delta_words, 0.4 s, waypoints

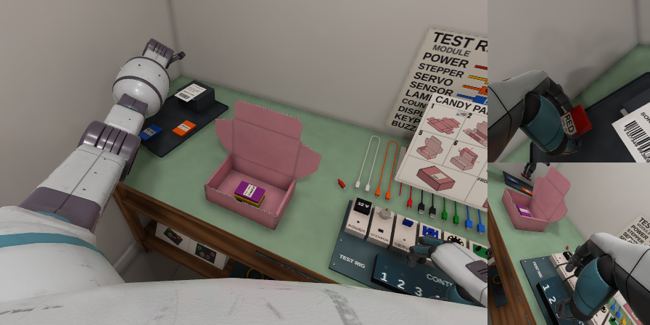R 379 592 238, 2 98 22, -19 -21 96, 60, tips 21 18 153, 30 98 155, 5 98 154. L -354 670 1001, 0 100 0, 79 0 -62, 49, tips 21 -23 153, 30 -92 154, 6 -92 154. Base. Camera 1558, 1 72 69, 100 -1 0

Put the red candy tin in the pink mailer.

R down 1 open 1t500500500i500500500m500499500 L right 39 up 56 near 52 cw 6 close 15t501482497i500509499m500506498 B500500500
